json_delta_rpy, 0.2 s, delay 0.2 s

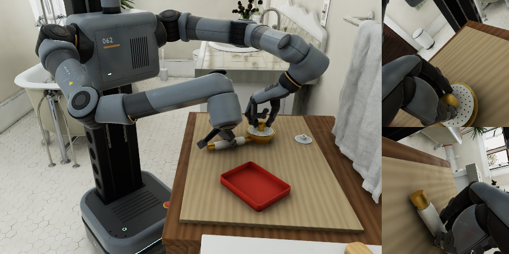R 549 86 34, 7 54 -84, -95 30 12, 14, tips 16 25 123, 24 56 125, 6 54 125, -14 43 56. L 588 182 75, 0 0 -100, 82 57 0, 19, tips 17 -29 124, 25 -65 125, 6 -65 125, -13 -40 67. Camera 1071 -497 490, -68 56 -47, 64 77 -1

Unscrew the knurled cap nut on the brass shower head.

{"right": {"position": {"x": 0.0, "y": -0.1, "z": 0.0}, "grip": 0.00}, "left": {"position": {"x": 0.5, "y": 0.2, "z": 0.5}, "rotation": {"roll": -0.1, "pitch": 0.0, "yaw": 7.9}, "grip": 0.02, "thumb": {"thumb_x": 1.9, "thumb_y": -12.8, "thumb_z": -4.6}, "index": {"index_x": -1.1, "index_y": 5.8, "index_z": -1.9}, "middle": {"middle_x": 0.0, "middle_y": 5.9, "middle_z": -3.1}, "ring": {"ring_x": 0.1, "ring_y": 0.0, "ring_z": -3.1}}}
